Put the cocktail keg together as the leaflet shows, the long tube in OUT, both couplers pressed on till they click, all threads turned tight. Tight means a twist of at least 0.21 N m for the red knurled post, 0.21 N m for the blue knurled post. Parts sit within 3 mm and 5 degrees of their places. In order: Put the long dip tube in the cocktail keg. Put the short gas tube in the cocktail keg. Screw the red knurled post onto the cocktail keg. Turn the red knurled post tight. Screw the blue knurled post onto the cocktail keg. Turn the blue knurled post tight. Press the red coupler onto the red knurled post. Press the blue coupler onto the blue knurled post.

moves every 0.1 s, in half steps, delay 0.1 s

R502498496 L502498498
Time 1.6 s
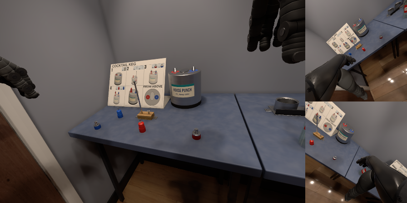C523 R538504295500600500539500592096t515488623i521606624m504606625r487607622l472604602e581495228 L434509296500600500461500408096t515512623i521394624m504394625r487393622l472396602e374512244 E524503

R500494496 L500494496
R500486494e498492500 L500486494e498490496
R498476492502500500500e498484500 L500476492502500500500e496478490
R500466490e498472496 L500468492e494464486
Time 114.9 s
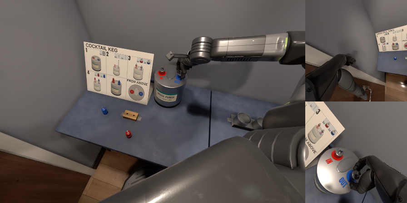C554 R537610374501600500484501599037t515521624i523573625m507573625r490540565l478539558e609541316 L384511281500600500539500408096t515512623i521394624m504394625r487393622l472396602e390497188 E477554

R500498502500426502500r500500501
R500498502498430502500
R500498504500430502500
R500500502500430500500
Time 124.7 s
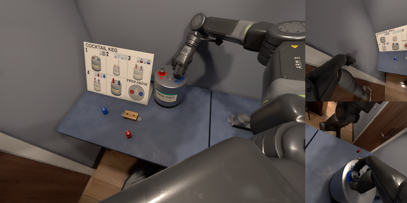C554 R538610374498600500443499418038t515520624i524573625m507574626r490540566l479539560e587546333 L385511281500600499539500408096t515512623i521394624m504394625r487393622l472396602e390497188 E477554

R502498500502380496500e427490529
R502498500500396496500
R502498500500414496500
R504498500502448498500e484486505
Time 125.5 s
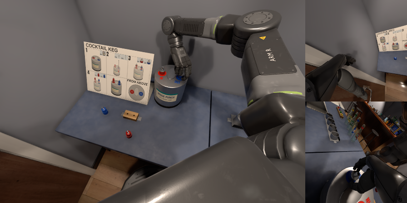C554 R538610374500600500544500410038t515520624i524573625m507574626r490540566l479539560e570543340 L385511281500600499539500408096t515512623i521394624m504394625r487393622l472396602e390497188 E477554

hold
Rt500505500i500496500m499495500
Ri500495500m499494500
Rt500505500i500495500m500494500
Rt500504500i500495500m500494499
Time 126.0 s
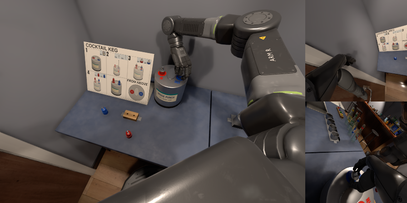C554 R538610374500600500544500410030t515524624i524569625m506569626r490540566l479539560e570543339 L384511281500600499539500408096t515512623i521394624m504394625r487393622l472396602e390497188 E477554

Rt500504500i500495500m500494500
Rt500499500i499500500m500494500
Rt500505499i499498499m500498499r500500499
Rt501512497i499495498m500496497r500500497l500500498
Rt501514496
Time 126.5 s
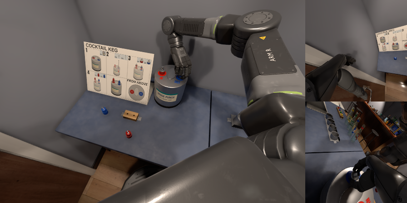C554 R538610374500600500544500410026t515525625i523566625m506565626r490540566l479539560e570543340 L384511281500600499539500408096t515512623i521394624m504394625r487393622l472396602e390497188 E477554

Rt501512497r500500497l501500497
R502498498500510500500i500494499m500494498r500500497
R502498498500538500500r500500497l501501498
R502498500500568500500r500500497l500500498
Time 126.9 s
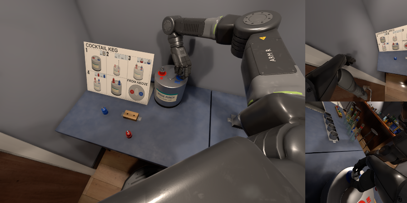C554 R538610374501600500539500408024t514527624i524566625m507565625r490540562l479540556e570544339 L385511281500600499539500408096t515512623i521394624m504394625r487393622l472396602e390497188 E477554

R502500500500596500500t502512497r500500497l500500498e539514488
R500500500500612502500t503514497i499493499m499493498l500500498
R502500500500618502500t503515496i498493498m499492497r500501497l500501498e577502468
R502500502500620500500t503516496i498492498l500501498
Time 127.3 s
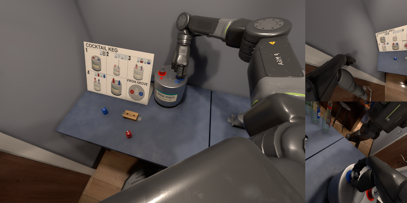C554 R538610375500600500470500404024t515527624i524566626m506565625r491540559l479540554e577546337 L384511281500600499539500408096t515512623i521394624m504394625r487393622l472396602e390497188 E477554

R502500502500622500500l500501498
R502500502502622502500t502515496r499501499e601496433 Le502502500
R504498502502622502500
R504500500502616502500
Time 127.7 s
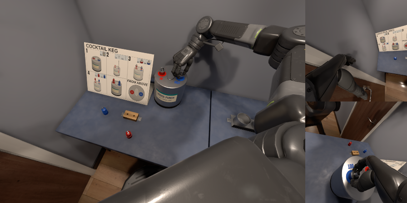C554 R538611375501600499408500461024t515527624i524566626m506565625r490542556l478541551e596546328 L384512281500600500539500408096t515512623i521394624m504394625r487393622l472396602e390497188 E477554

R502500500502602502500r500502499l500501499
R502500502502590500500
R502500502500582500500e532492458
R502500500502576500500
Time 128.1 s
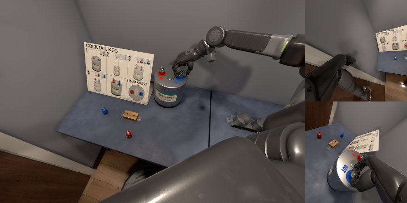C554 R538611375500600499405500532024t516527624i524566626m506565625r490543556l478542551e610546315 L384511281500600500539500408096t515512623i521394624m504394625r487393622l472396602e390497188 E477554

R502500500502572500500
R502500500500568500500
R502500500500570500500e504506496
R502500500500574500500
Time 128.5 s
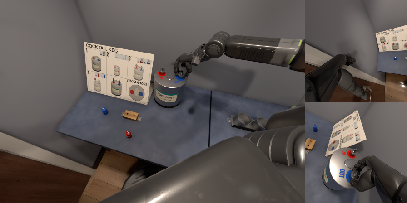C554 R538611375499600499433500574024t516527624i524566626m506565625r490543556l478542551e615545311 L384511281500600500539500408096t515512623i521394624m504394625r487393622l472396602e390497188 E477554

R502500502500578500500
R502500502500586500500
R502500500500594500500t500515496
R502500500500604500500
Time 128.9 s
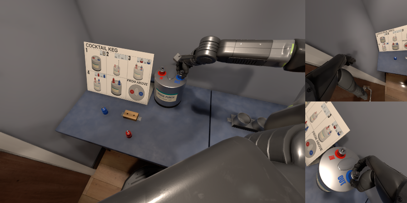C554 R538610375499600500485500599023t516527624i524566626m506565625r490543556l478542551e612545313 L385511281500600500539500408096t515512623i521394624m504394625r487393622l472396602e390497188 E477554

R502500502500612500500
R502500502498620498500e411490578
R502500500498622498500
R502500500498622498500m500495498e405496562
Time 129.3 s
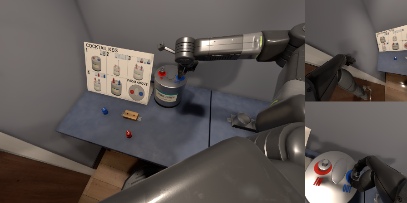C554 R538611375499600501561500579024t515526624i524565625m506564625r490543556l478542551e599544326 L385511281500600500539500408096t515512623i521394624m504394625r487393622l472396602e390497188 E477554

R502500500498622498500
R502500498498612500500e424492538
R502500498498596500500e437480527
R502500498498566500500e457476516
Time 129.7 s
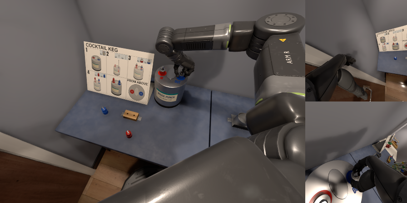C554 R538610374500600501600500509024t514526624i524565625m506564625r490543556l478542551e581543336 L385511281500600500539500408096t515512623i521394624m504394625r487393622l472396602e391496188 E477554

R502500498500534500500
R502500498500510500500
hold
hold
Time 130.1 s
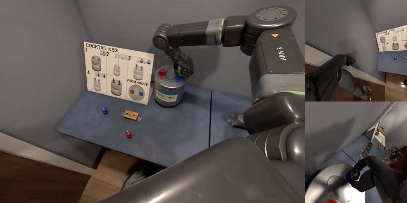C554 R538611374500600501599500487024t513526624i524565625m506564625r490543556l478542551e575541338 L384511281500600499539500408096t515512623i521394624m504394625r487393622l472396602e391497188 E477554

Rt502509498i500496499m500497499
R502500500500498500500t500501500i500499500m500499500
R502500500500496500500t500499500i500501500m500501500
R502500500500492500500t500499500i499502500m500502500
R502498500500470500500t500499500i500502500m500503500
